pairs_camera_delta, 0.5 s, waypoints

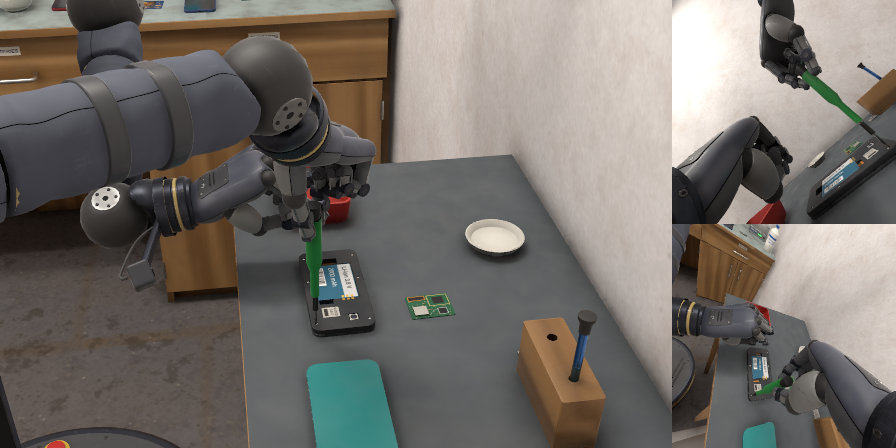R -21 -3 847, 2 81 58, 41 -54 74, 2, tips 16 34 124, 16 58 125, 6 45 63, -10 43 56, -22 42 51. L -22 -12 980, 85 30 43, -50 68 53, 0, tips 21 -44 80, 18 -48 125, 6 -43 74, -10 -40 67, -22 -39 60. Base. Camera 1489, -1 -83 -56

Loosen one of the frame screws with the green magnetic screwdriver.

R: position x=+2 y=+1 z=+2 rotation rx=+0.1 ry=-40.6 rz=-26.7 grip=-2 thumb thumb_x=+4 thumb_y=+28 thumb_z=-12 index index_x=+5 index_y=-27 index_z=-13 middle middle_x=+0 middle_y=-1 middle_z=+1 ring ring_x=+0 ring_y=-1 ring_z=+0 little little_x=+0 little_y=+0 little_z=+0 | L: position x=+1 y=+0 z=+0 rotation rx=+0.0 ry=+0.0 rz=+0.0 thumb thumb_x=+0 thumb_y=+0 thumb_z=-1 index index_x=+0 index_y=+0 index_z=+0 middle middle_x=+0 middle_y=+0 middle_z=+0 ring ring_x=+0 ring_y=+0 ring_z=+0 little little_x=+0 little_y=+0 little_z=+0 | base forward=+0 left=+0 turn_left=+0.0
